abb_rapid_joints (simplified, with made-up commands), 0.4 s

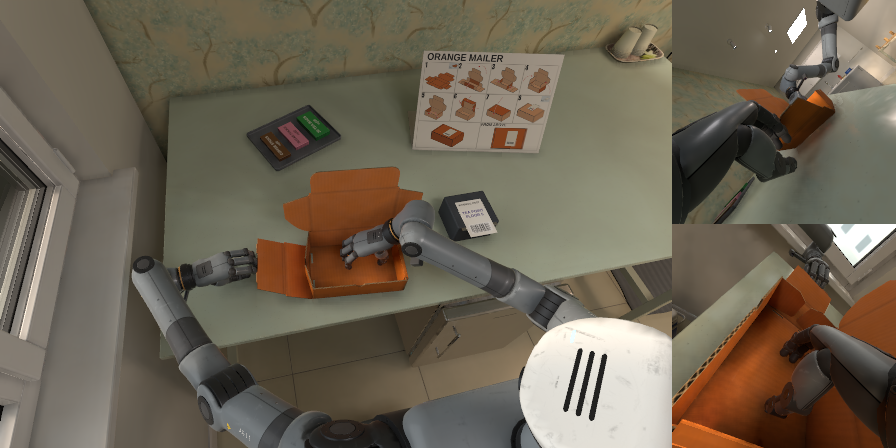R joints 35 23 -43 102 54 -71 -22, 527 45 1019, 5 0 -100, 20 98 1, 68, tips 16 4 123, 27 88 125, 6 89 125, -16 89 121. L joints 30 38 15 48 110 -108 -101, 555 344 1038, 20 -72 -67, 4 69 -73, 23, tips 17 -27 124, 25 -66 124, 6 -66 124, -14 -67 121. Torso joints 810. Base. Camera 78 243 1938, 53 -14 -84, -22 -97 2
T_ROB_R: MoveAbsJ [34.6,23.4,-42.7,101.9,53.7,-71.0,-22.2], v10, fine, tool0;
T_ROB_R: g_MoveTo 68.0;
T_ROB_R: Set_thumb [15.8,3.8,123.2];
T_ROB_R: Set_index [27.3,88.2,124.6];
T_ROB_R: Set_middle [5.6,88.5,124.6];
T_ROB_R: Set_ring [-16.3,88.7,120.8];
T_ROB_L: MoveAbsJ [30.0,38.2,14.6,48.1,110.0,-108.0,-101.2], v10, fine, tool0;
T_ROB_L: g_MoveTo 22.7;
T_ROB_L: Set_thumb [16.8,-27.2,123.6];
T_ROB_L: Set_index [25.3,-66.5,124.4];
T_ROB_L: Set_middle [5.6,-66.4,124.2];
T_ROB_L: Set_ring [-14.3,-66.7,121.3];
Set_torso [810.1];
Set_base [0.0,0.0,0.0];

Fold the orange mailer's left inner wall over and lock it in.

T_ROB_R: MoveAbsJ [34.3,23.3,-43.0,101.3,53.8,-70.6,-22.7], v20, fine, tool0;
T_ROB_R: g_MoveTo 67.0;
T_ROB_R: Set_thumb [17.8,5.7,124.2];
T_ROB_R: Set_index [27.0,88.5,124.6];
T_ROB_R: Set_middle [5.6,88.6,124.6];
T_ROB_R: Set_ring [-16.1,89.0,120.8];
T_ROB_L: MoveAbsJ [29.0,37.5,14.9,51.1,110.7,-107.0,-99.3], v30, fine, tool0;
T_ROB_L: g_MoveTo 32.4;
T_ROB_L: Set_thumb [16.7,-22.8,123.6];
T_ROB_L: Set_index [25.4,-71.5,124.4];
T_ROB_L: Set_middle [5.6,-72.3,124.2];
T_ROB_L: Set_ring [-14.5,-71.3,121.3];
